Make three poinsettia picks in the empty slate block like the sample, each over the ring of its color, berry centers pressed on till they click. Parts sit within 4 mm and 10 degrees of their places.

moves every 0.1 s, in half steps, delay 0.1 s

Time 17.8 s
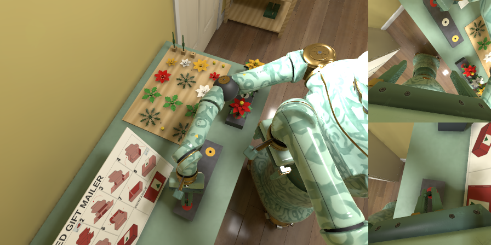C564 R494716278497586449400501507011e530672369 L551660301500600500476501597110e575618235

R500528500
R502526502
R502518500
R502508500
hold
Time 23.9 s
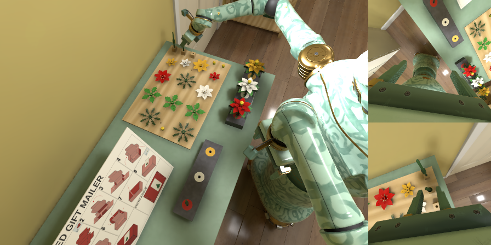C564 R491718472458587527553500585032e585658460 L551660301500600500476501597110e575618235

R491518506
R495510503
R500502502
hold
R502498500500500500496
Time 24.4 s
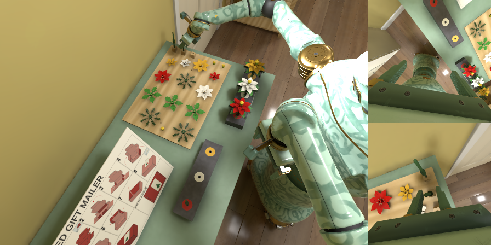C564 R489722473458587527553500585032e582659459 L551660301500600500476501597110e575618235

hold
R500498500500500500496
hold
R502498500500500502496
hold
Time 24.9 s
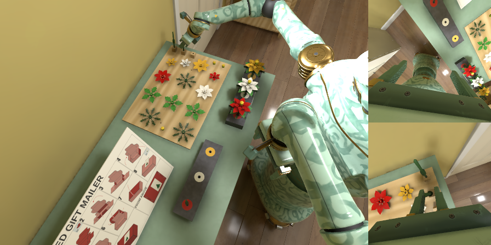C564 R489722473458587527553500585020e582659459 L551660301500600500476501597110e575618235

R502498500500500500496
R500498500
R500498500500500500496
hold
R502498500500500500497
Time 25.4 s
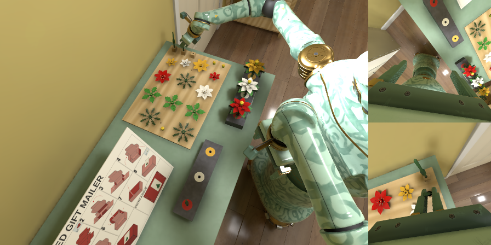C564 R489722472458587527553500585012e583659459 L551660301500600500476501597110e575618235

R500486500
R500472500500500500497
R502458500
R501450496500498500500
R497452476500492500500
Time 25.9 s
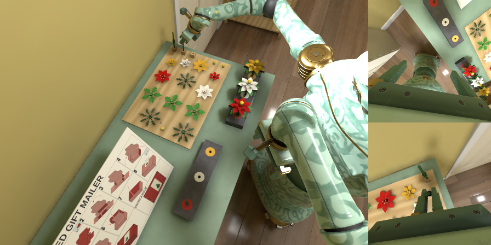C564 R489715473458586527553500585012e584658459 L551660301500600500476501597110e575618235

R494458452500486500500
R490474422500476500500
R485490401500468500500
R485500391498466500500
R489502390498466500500
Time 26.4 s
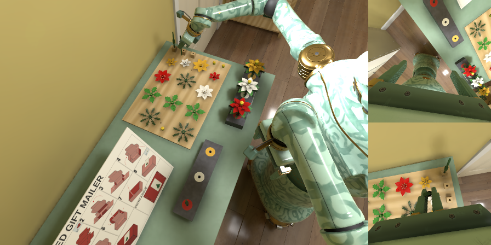C564 R486708454453586518535499594012e583657459 L551660301501600500476501597110e575618235

R493500389500464500500
R495500389500464500500
R497500390500466500500
R499500388498466500500
R503500389498466500500
